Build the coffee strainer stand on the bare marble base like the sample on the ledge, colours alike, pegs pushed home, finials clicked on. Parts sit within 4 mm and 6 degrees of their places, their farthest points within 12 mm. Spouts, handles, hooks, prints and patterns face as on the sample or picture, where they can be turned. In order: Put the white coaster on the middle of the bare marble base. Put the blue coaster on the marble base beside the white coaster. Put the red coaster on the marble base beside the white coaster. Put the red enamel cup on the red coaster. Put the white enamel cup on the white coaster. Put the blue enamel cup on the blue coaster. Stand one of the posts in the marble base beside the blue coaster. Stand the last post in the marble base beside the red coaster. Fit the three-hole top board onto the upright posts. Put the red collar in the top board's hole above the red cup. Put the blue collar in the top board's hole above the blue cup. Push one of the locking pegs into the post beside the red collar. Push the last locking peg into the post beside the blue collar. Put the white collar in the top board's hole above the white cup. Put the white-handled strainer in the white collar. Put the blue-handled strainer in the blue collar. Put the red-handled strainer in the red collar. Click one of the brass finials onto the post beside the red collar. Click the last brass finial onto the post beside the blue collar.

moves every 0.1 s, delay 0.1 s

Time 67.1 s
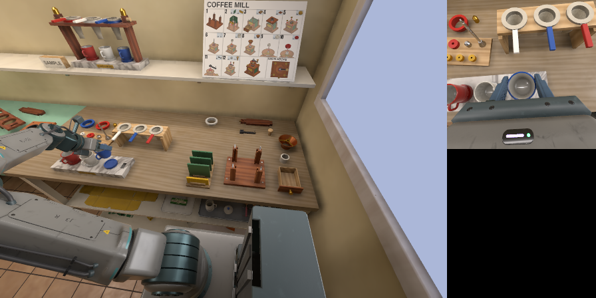C546 R366641385509581557599499487054e398559280 E417546

R500510500
hold
R500500500
hold
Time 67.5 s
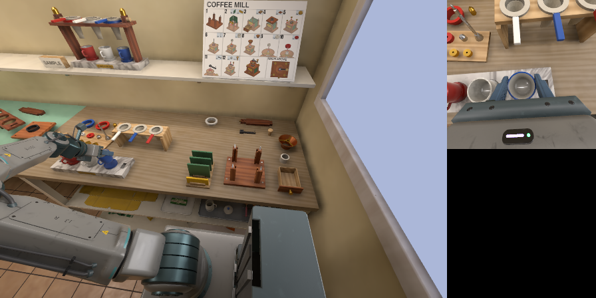C546 R366645385509582557599499487054e397561281 E417546

R501501500
R502506499500499501500
R502511499499499503500
R501512499
R501511500
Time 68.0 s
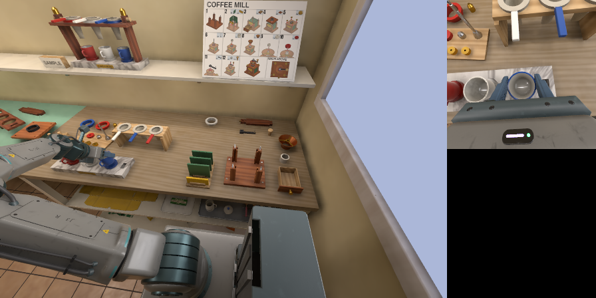C546 R366649385506582557599501488054e398560282 E417546

hold
R500502500
hold
hold
R500501500500500500514
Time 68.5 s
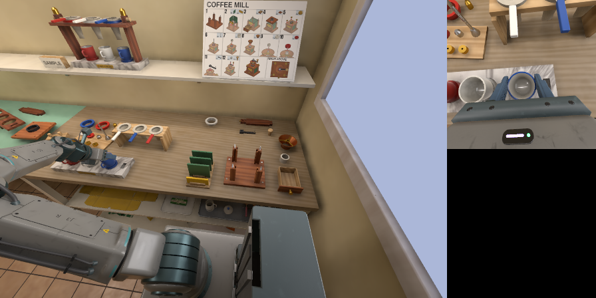C546 R366651385506582557599502487054e397561282 E417546

hold
hold
R500499500
hold
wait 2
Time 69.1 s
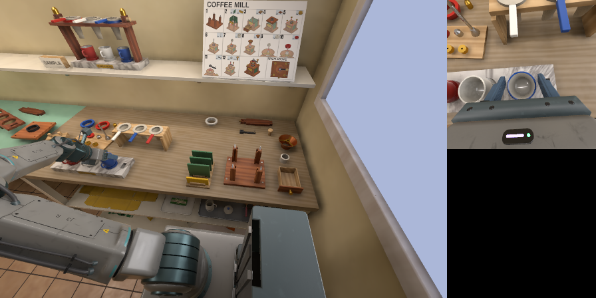C546 R367651385506582557599501487068e397561282 E417546

R499492495
R500483489500500500503
R505471483
R512464482
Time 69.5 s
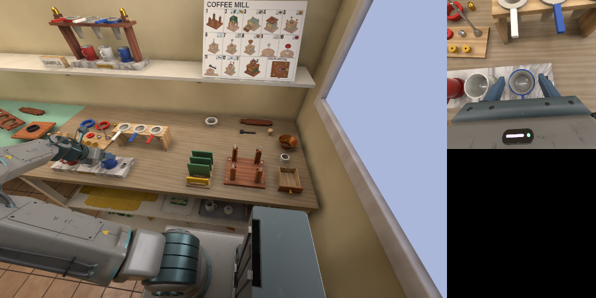C546 R367646382506582557599502488071e398559280 E417546

R528470494501500500500
R544482509
R551492520501500499500
R552495523
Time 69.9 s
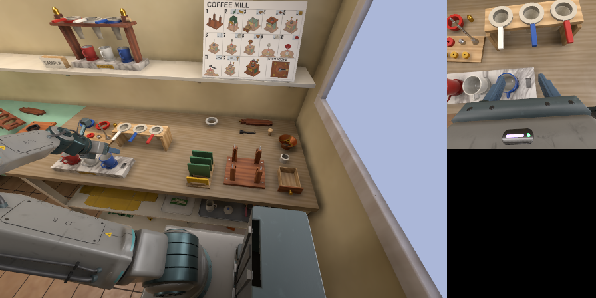C546 R380635381506582558599502488071e407548275 E417546

R552496522
R552496523501500500500
R552496523
R551497523501501499500
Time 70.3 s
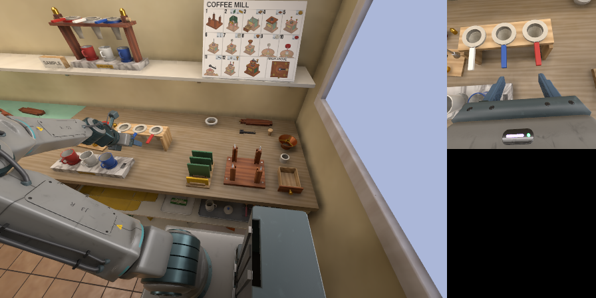C546 R402634391506581559599502488071e416541283 E417546

R552497523501501499500
R552498522502500500500
R552498522
R552498523501500500500
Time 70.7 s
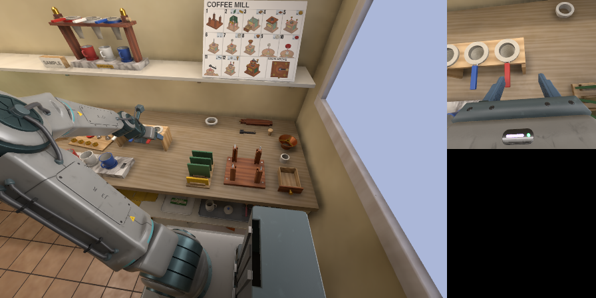C546 R424633401506579560599501488071e427535293 E417546

R551499523
R552499523501500499500
R552499522
R551500522501500500500
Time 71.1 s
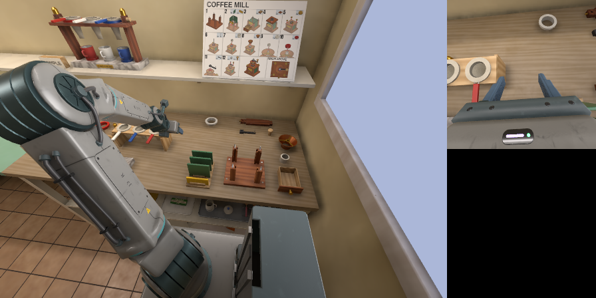C546 R449632412507579561599501488071e445531307 E417546

R552500523501501500500
R553500523501501500500
R552500522501500500500
R553500522501500500500
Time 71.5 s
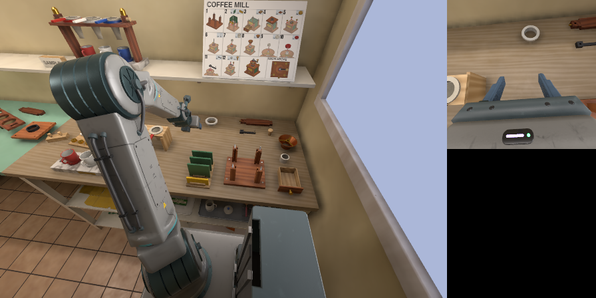C546 R471632421507578563599501488071e462532316 E417546

R553502523501500500500
R552503523502500500500
R553505522
R553506522
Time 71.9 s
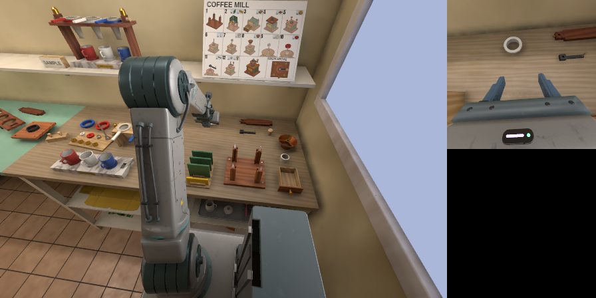C546 R490633430507576564599501488071e476534322 E417546

R552508522501501500500
R551509522
R551510522502500499500
R551512522
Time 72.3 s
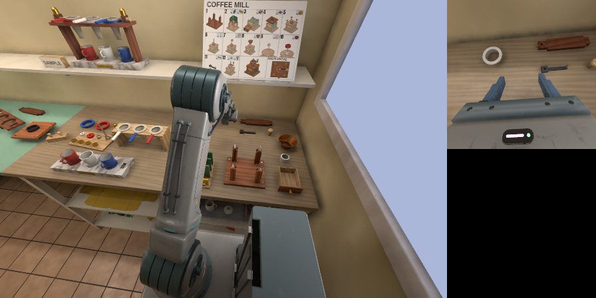C546 R512636440508576565599501487071e493541329 E417546

R550514522
R549515522501500500500
R549515522502500500500
R549515522
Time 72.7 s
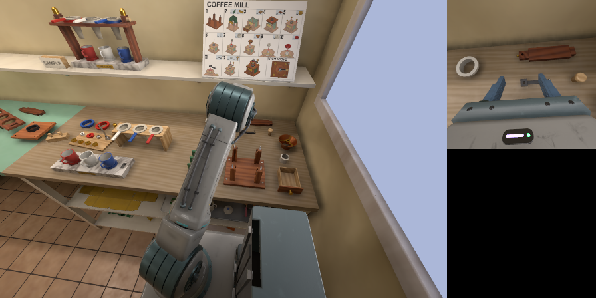C546 R534642449508575566599500487071e509552336 E417546

R547516523
R544519525501500500500
R534524529
R523528529501500499500
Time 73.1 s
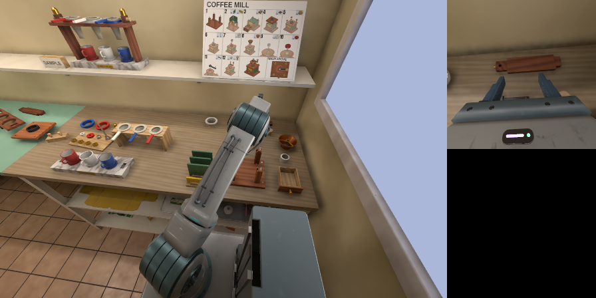C546 R555651461508574567599501487071e523576344 E417546

R510524524
R503516516
R500507508
hold
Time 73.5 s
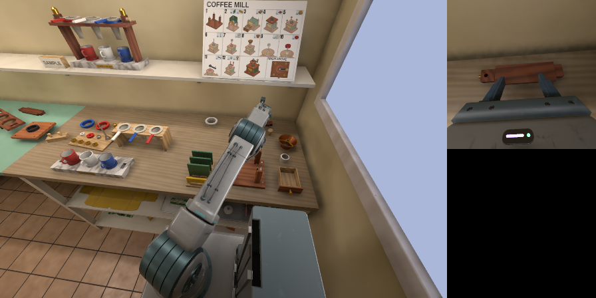C546 R558658468508573567599500488071e523588350 E417546

hold
hold
hold
R501502505
R502503510500501500500
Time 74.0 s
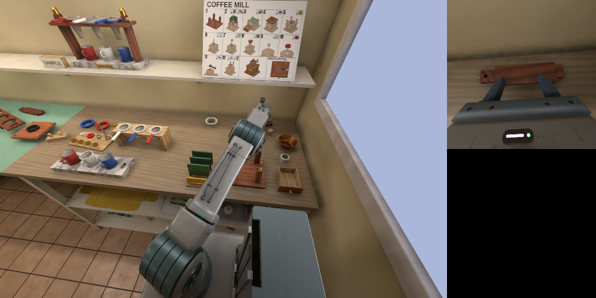C546 R559659469509573568599500487071e523590351 E417546

R502505513
R501504512501501500500
R501506506
R499506502
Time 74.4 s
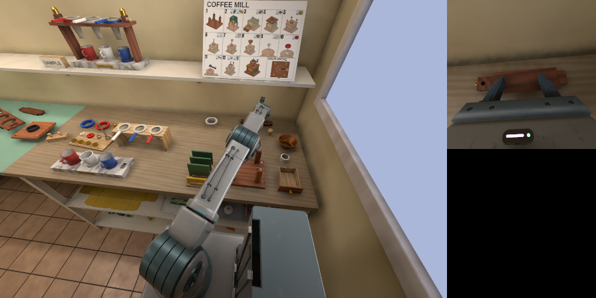C546 R559661473509573568599500486071e521598354 E417546

R492504498500497500500
R483504496499494500500
R473505493499492500500
R467504492499491500500
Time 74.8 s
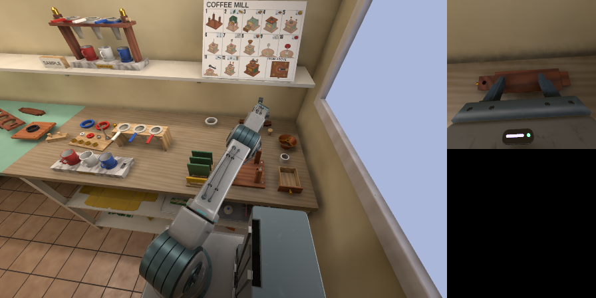C546 R555661473506573569600500491071e522596353 E417546

R465505491499490500500
R465505491499489500500
R464505491499489500500
R464505490499489500500
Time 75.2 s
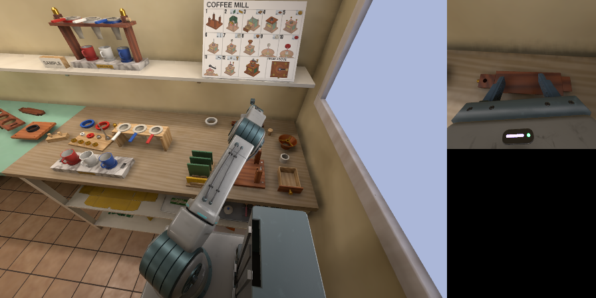C546 R540661469495572569600501507071e523586349 E417546

R464505490499489500500
R464505491499489500500
R464505491499489499500
R464504490499489499500
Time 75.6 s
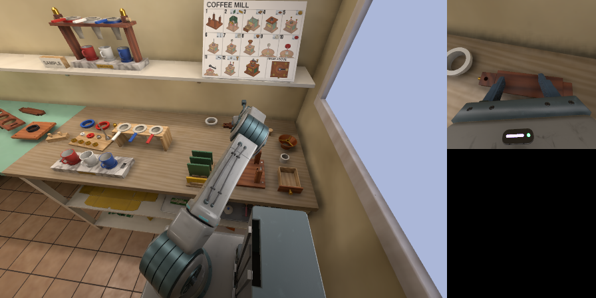C546 R526661466485572568598500521070e524582347 E417546

R464505490499489500500
R465505491499490500500
R471505492499491499500
R477504494499493499500
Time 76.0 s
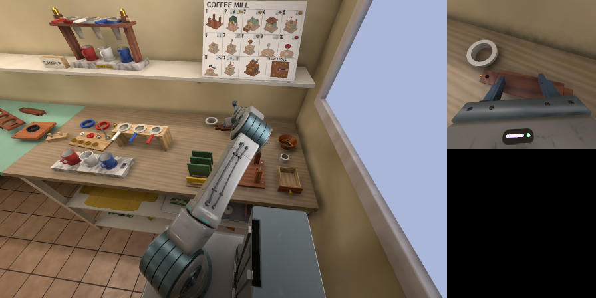C546 R514661463477572566594500533070e525580346 E417546

R487500496
R493495497499498500500
R498490499
R500489499
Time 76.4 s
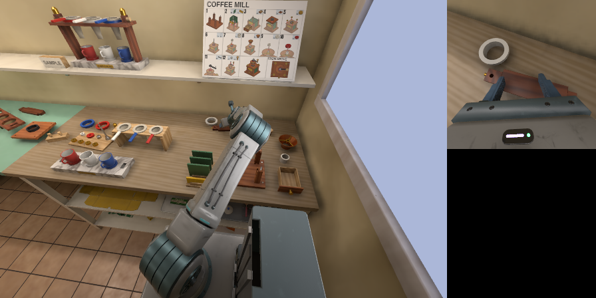C546 R509659461474573564593500538071e524578345 E417546

R500494500
R501498500
hold
hold
